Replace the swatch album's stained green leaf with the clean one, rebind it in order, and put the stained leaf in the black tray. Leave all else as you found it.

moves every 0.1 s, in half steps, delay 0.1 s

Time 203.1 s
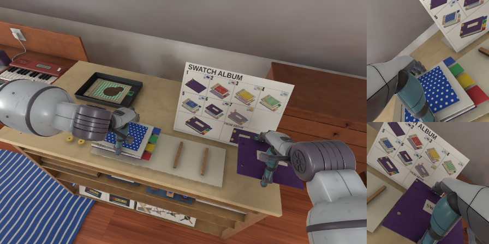C550 R576631323499600500523500597119t522476645i530640647m506636651e570583182 L455647353493600506477504403119t522523646i530364650m506364651e338592344

L498502497
L498504497
L499506498
hold
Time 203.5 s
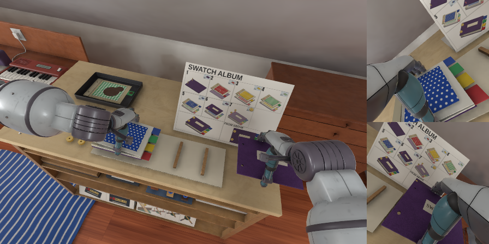C550 R576631322499600500523500597119t522476645i530640647m506636651e570583182 L455648353493600506477504403119t522523646i530363650m506364651e338592343

hold
hold
L498502501
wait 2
L498500501
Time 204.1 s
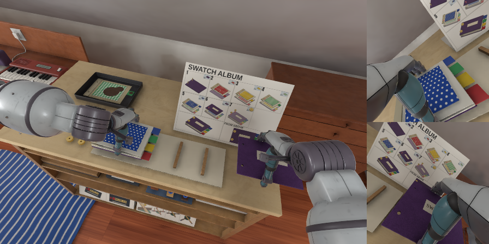C550 R576631323499600500523500597119t522476645i530640647m506636651e570583182 L454648353493600506477504403119t522523646i530364650m506364651e338592343

hold
hold
L500502500
Lt498493502m501504500
L500502500
